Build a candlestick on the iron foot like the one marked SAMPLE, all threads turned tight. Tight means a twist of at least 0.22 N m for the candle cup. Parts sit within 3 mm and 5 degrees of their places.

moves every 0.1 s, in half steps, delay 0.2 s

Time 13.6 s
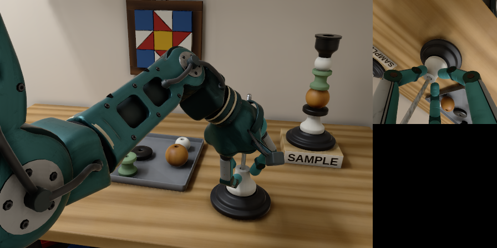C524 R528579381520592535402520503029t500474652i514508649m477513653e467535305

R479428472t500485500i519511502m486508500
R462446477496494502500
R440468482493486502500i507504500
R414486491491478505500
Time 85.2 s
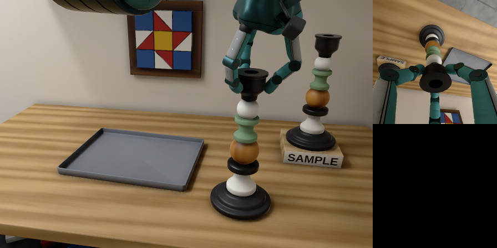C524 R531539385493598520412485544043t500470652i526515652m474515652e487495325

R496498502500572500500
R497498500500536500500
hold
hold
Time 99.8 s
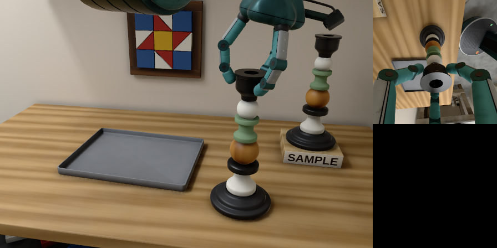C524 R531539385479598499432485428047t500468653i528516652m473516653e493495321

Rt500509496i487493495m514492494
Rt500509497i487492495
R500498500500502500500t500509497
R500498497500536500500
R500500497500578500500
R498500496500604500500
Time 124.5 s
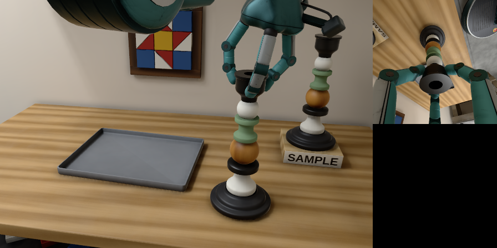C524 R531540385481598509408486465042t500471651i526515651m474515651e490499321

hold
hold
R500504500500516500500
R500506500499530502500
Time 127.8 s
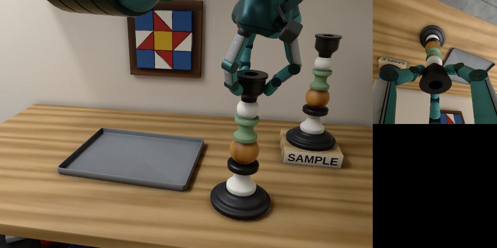C524 R531540385493598520410486540042t500471651i525515651m474515651e486496325

R497506500500538503500
R497506500500540500500
R497506500500540500500
R497506500500540500500
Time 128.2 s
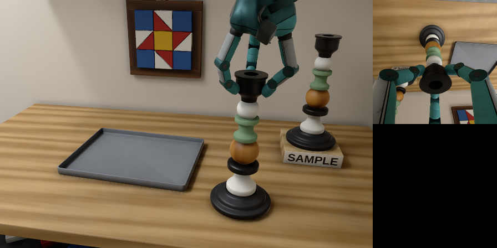C524 R531540385498598521424485563042t500471651i525515651m474515651e486492327

R497506500499540502500
R499506502499540502500
R499506502502536501500
R497506500502524501500
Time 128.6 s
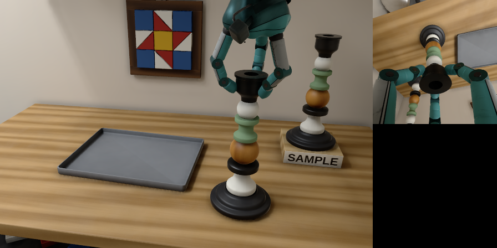C524 R530540385505598521445485582042t500471651i525515651m474515651e487486330

R499506502500510500500
hold
hold
R500500500
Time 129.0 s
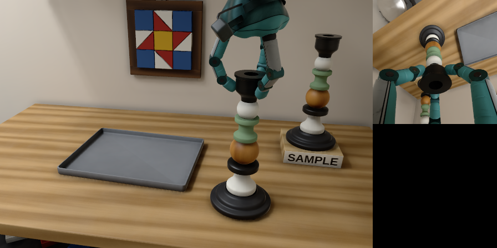C524 R530540385508598520460485590042t500471651i525515651m474515651e488480331

Rt500527487i465480478m536479476
hold
hold
Rt500524490i469483483m531482481
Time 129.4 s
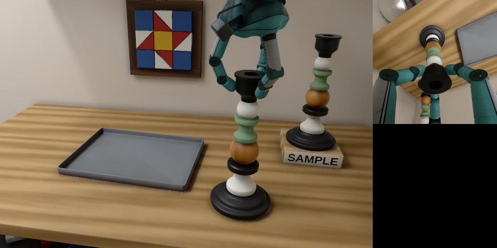C524 R530540385508598519460485590042t500471651i525515651m474515651e487480331

Rt500510497i486492495m514492495
Rt500499500i500500501m500500501
Rt500499500i501500500m499500500
Rt500499500i501501500m499501500
Rt500499499i501501499m499501499
Rt500497499i502501499m498501499
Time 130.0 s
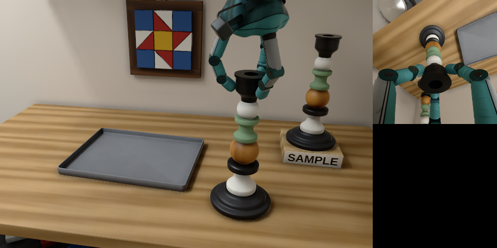C524 R530540385508598519460485590046t500469651i527516652m472516652e487480331

hold
R500500503500498500500t500498500
R502500501500474500500t500498501i502501501m498501501
R500500500500444500500i503501501m498501501
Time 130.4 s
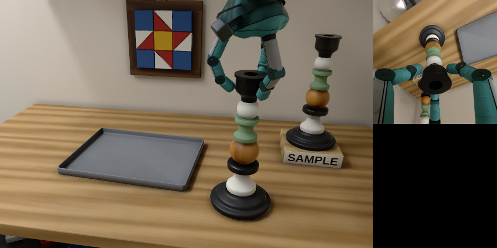C524 R530540385508598520460485590051t500466651i529517651m470517651e487480331

R503502497500424500500t500498501
R503500500500408500500i502501501
R503498500500392500500t500499501
R503496500500384500500t500499501
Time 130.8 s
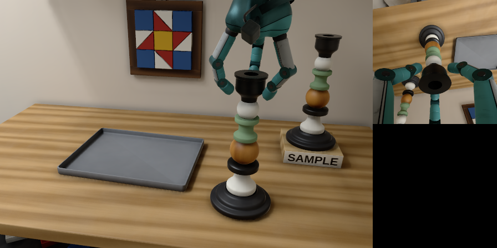C524 R531540385499598521427485567055t500464652i531518652m469518652e486489328

R503494500500390500500
R503496500501426498500
R501500498501470498500
hold
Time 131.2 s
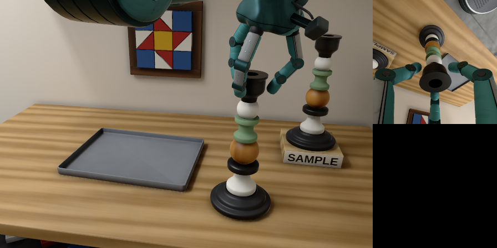C524 R531539385484598514401485496057t500463653i532519652m469518652e488498323

hold
R499500502
hold
Rt500505500i496497500m504498500
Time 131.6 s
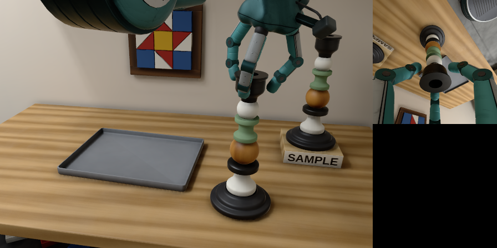C524 R531539385484598514402485490057t500463653i532519652m469518652e488499322

Rt500511500i491495500m509495500
Rt500512500i490494500m510494500
Rt500506498i492495497m508495497
Rt500516492i478487489m521488489
Rt500527485i465480477m534480477
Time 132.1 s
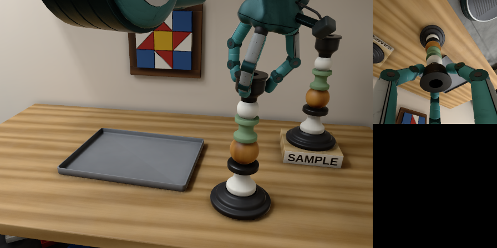C524 R531539385484598514402485490046t500470653i528516653m473516653e488499322

R500502500500506500500t500530484i463479475m536479475
R498506499500522500500t500529485i464479476m535480476
R498508499500534500500m535480477
R498508499502538501500t500528486
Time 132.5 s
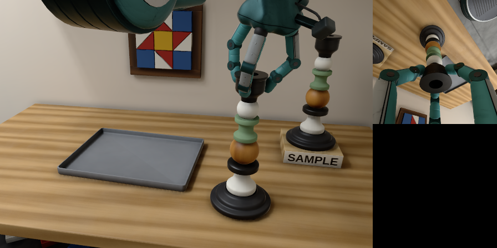C524 R531540385484598514401485492042t500471651i526515652m474515651e488499322

R498508499500534503500
R498508499499526502500
R498508499499518502500
R498508499500514500500
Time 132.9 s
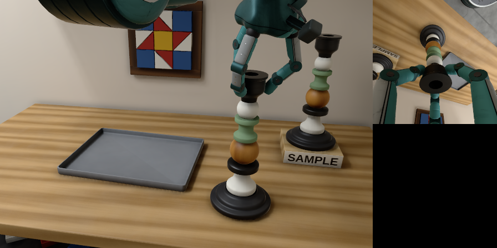C524 R531540385488598518402485516042t500471651i526515651m474515651e487498323

R498508499500512500500
R498508499499512502500
R498508499499518502500
R498508499500528503500
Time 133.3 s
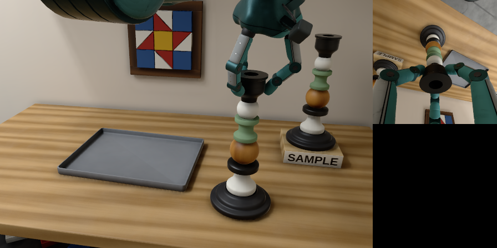C524 R531540385491598519405486527042t500471651i526515651m474515651e487497324

R498508499502536501500
R498508499500540500500
R497508500499540502500
R497508500499540502500
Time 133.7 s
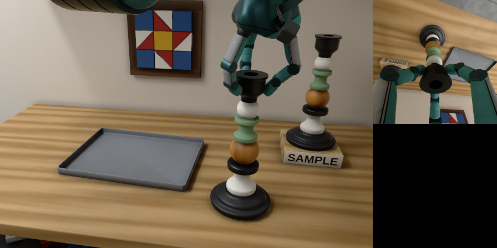C524 R531540385494598521411485543042t500471651i526515651m474515651e486495325

R497508500499540502500
R497508500500540500500
R497506500502538501500
R497506500502538501500
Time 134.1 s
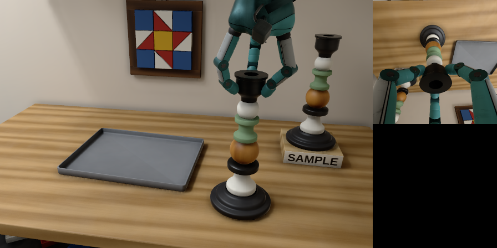C524 R531540385500598521427486567042t500471651i526515651m474515651e486491328

R497508500499540502500
R497506500499540502500
R497506500500532500500
R497506500502518501500
